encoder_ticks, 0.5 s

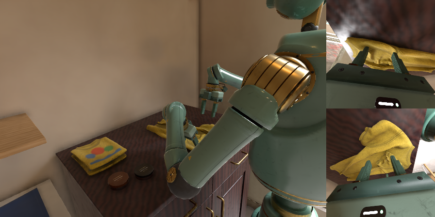R joints 53 30 -51 111 109 -127 22, 427 -104 113, 4 23 -97, -100 6 -2, 55. L joints 29 28 -38 111 92 -106 -6, 398 81 38, 3 -50 -87, 100 2 2, 66. Torso joints 403. Base. Camera -73 672 487, 69 -64 -35, -70 -72 -6
2648,2384,1473,3308,3293,598,2294,55,2379,2365,1621,3315,3097,838,1975,66,403,0,0,2048

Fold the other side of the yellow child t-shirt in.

2616,2471,1516,3345,3314,602,2210,55,2589,2389,1511,3307,3226,662,2142,66,403,0,0,2048
